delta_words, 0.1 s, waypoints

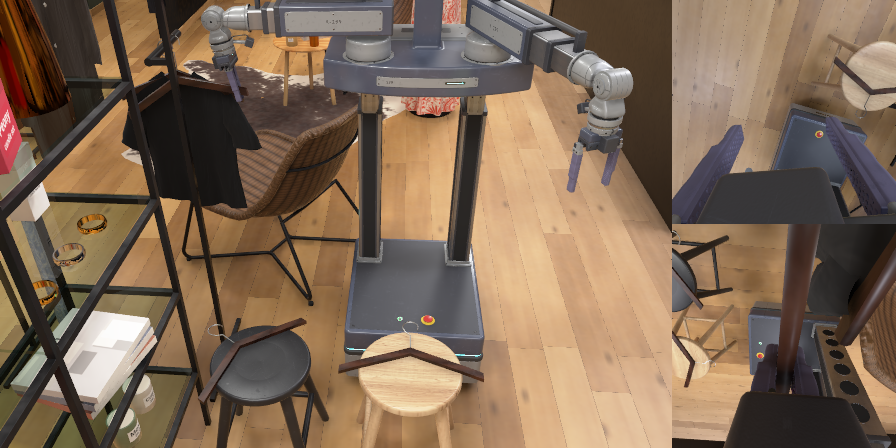R -318 732 1750, 19 98 -4, 11 1 99, 11. L 560 736 1198, 0 100 0, -96 0 -28, 80. Camera 1765, -2 57 82, 100 3 0

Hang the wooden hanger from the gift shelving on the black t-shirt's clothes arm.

R right 0 tipleft 1 open 22 L right 0 tipaway 0
